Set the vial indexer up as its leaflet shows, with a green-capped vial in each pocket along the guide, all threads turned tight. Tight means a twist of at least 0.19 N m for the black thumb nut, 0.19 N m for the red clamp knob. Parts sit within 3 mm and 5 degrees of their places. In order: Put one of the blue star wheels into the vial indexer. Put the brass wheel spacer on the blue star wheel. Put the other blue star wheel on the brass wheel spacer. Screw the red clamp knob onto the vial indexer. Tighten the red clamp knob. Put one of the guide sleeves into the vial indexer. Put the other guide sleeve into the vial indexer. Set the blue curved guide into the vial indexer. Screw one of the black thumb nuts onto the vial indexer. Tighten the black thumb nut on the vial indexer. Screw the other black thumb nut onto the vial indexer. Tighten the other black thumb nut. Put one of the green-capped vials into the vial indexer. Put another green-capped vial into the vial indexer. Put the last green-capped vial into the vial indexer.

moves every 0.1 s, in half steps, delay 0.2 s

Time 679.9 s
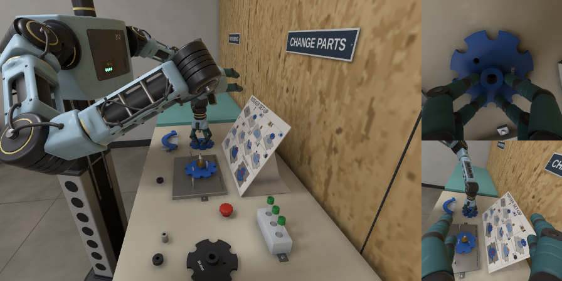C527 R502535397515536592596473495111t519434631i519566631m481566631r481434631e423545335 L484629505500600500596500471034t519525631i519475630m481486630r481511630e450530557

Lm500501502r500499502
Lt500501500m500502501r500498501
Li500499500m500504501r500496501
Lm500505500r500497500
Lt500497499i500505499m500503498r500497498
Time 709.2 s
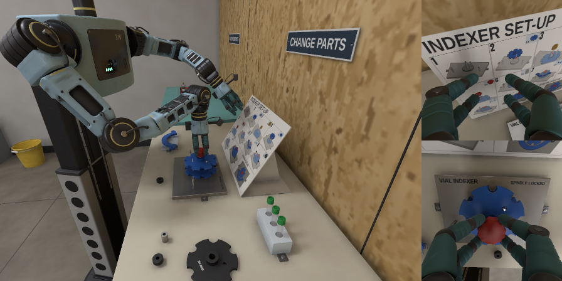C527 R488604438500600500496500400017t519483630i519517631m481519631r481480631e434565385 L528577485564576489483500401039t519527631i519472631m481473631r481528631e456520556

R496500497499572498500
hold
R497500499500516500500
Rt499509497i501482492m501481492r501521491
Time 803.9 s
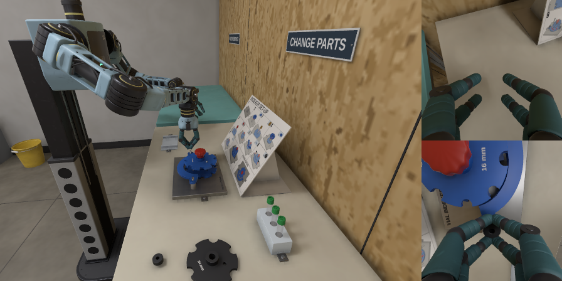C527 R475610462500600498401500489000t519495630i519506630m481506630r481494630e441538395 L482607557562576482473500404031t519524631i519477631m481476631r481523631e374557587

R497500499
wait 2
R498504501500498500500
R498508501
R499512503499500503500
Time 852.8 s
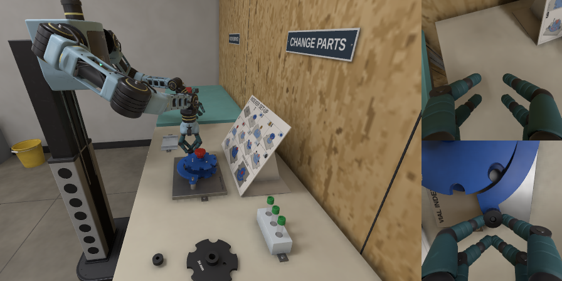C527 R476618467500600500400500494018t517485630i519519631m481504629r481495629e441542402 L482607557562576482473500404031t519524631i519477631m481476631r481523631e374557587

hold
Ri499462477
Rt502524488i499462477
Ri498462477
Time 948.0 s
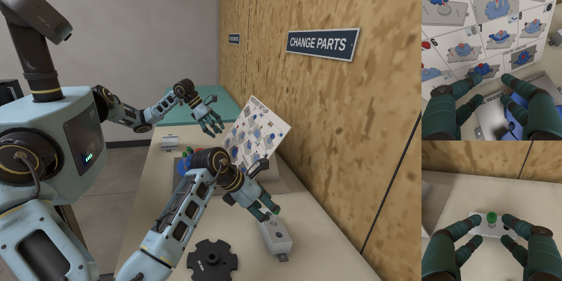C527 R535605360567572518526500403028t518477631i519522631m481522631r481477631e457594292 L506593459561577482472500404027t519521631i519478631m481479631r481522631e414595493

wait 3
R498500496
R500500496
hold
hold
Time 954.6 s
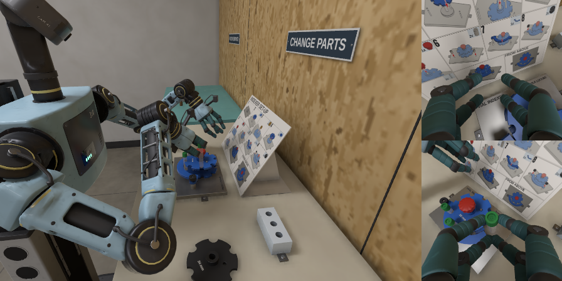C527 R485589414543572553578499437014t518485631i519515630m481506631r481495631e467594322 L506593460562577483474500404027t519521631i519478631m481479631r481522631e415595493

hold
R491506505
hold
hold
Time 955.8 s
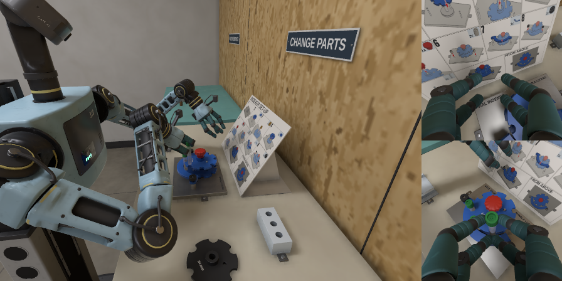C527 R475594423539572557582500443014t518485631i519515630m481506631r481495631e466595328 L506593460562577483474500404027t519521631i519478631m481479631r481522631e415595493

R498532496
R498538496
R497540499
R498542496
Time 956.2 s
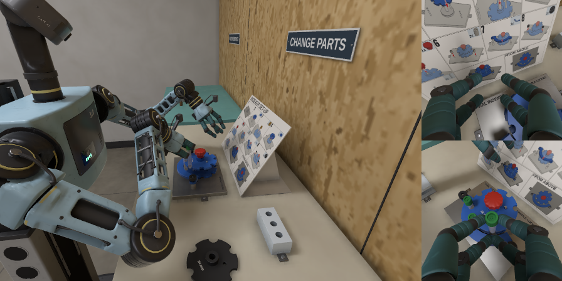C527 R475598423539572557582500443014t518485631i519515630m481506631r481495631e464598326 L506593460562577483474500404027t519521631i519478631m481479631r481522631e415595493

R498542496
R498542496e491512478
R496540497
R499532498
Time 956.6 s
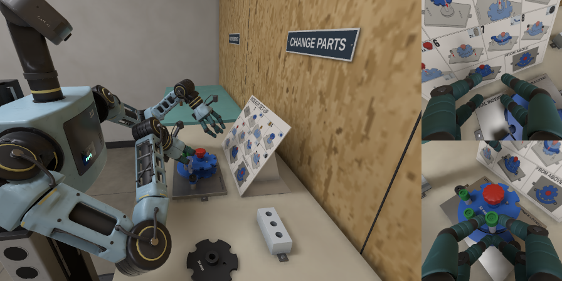C527 R475605423539572557582500443014t518485631i519515630m481506631r481495631e462600323 L506593460562577483474500404027t519521631i519478631m481479631r481522631e415595493

R497524499
hold
hold
hold
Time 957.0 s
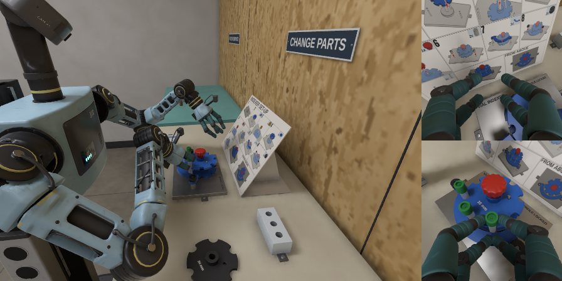C527 R475610423539572557582500443014t518485631i519515630m481506631r481495631e461601322 L506593460562577483474500404027t519521631i519478631m481479631r481522631e415595493

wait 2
Rt500506498i500491497m500490496r500510495
Rt500499500i500501500m500499500r500499500
Rt500498500i500502500m500502500r500498500
Rt500496500i500504500m500504500r500496500
Rt500492500i500508500m500514500r500487500
Rt500492500i500509500r500486500
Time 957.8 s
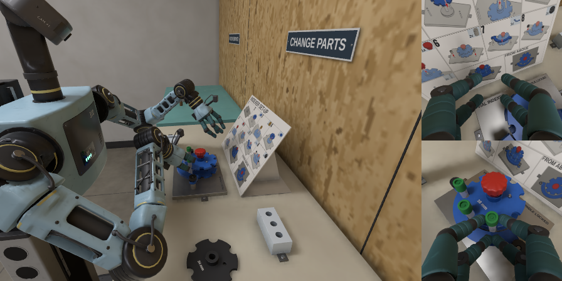C527 R475611423539572557582500443018t518483631i519518631m481507631r481493632e461602322 L506593460562577483474500404027t519521631i519478631m481479631r481522631e415595493

Rt500497500i500504500
Rt500501500i500499500
hold
hold
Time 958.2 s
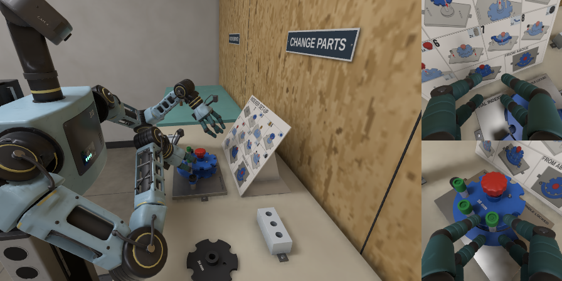C527 R475611423539572557582500443032t518476631i519525631m481520632r481480632e461602322 L506593460562577483474500404027t519521631i519478631m481479631r481522631e415595493

hold
R493480490
R488456481
R477426465
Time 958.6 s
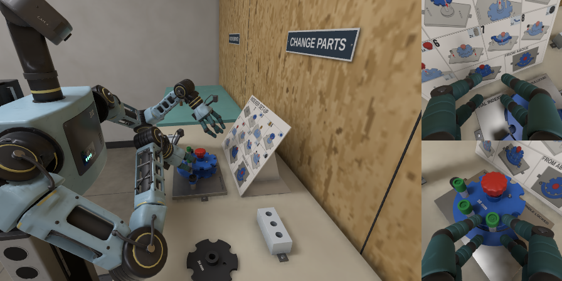C527 R475611423539572557582500443027t518478631i519522631m481521632r481479632e461602322 L506593460562577483474500404027t519521631i519478631m481479631r481522631e415595493

R468406451e521476498
R457394439e526472498
R454392434e525468505
R457406439500500500500e523472509
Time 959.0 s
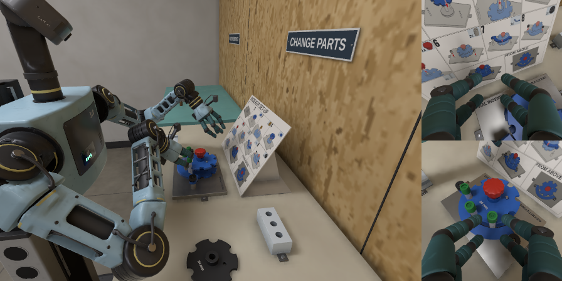C527 R472600418539572557582501443027t518478631i519522631m481521632r481479632e464599321 L506593460562577483473500404027t519521631i519478631m481479631r481522631e415595493

R466426452
R477454469
hold
hold
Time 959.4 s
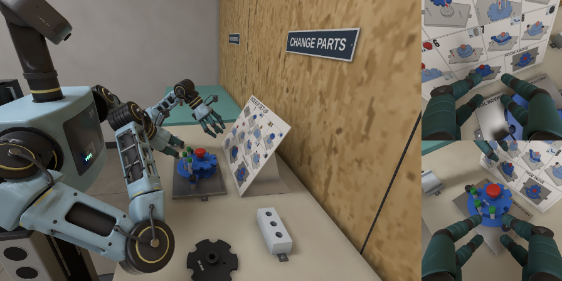C527 R467587410539572558582501443027t518478631i519522631m481521632r481479632e466595322 L506593460562577483473500404027t519521631i519478631m481479631r481522631e415595493

hold
R498496496
R498498496
hold
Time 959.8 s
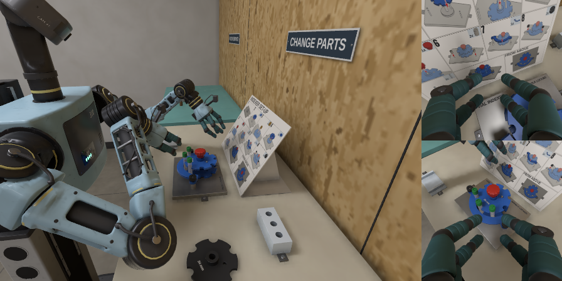C527 R465584408539572557582501443027t518478631i519522631m481521632r481479632e467594323 L506593460562577483474500404027t519521631i519478631m481479631r481522631e415595493

hold
hold
hold
hold
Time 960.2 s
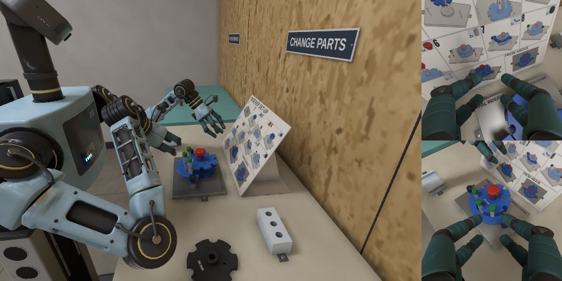C527 R465584408539572557582501443027t518478631i519522631m481521632r481479632e467594323 L506593460562577483474500404027t519521631i519478631m481479631r481522631e415595493

hold
hold
hold
hold
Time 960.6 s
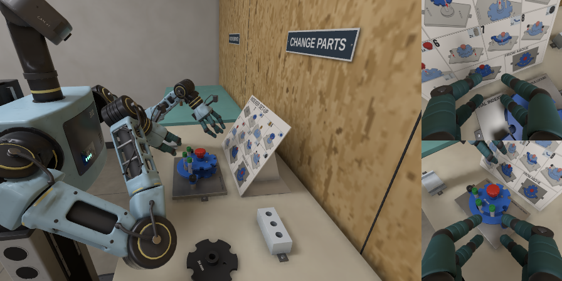C527 R465584408539572557582501443027t518478631i519522631m481521632r481479632e467594323 L506593460562577483474500404027t519521631i519478631m481479631r481522631e415595493

done
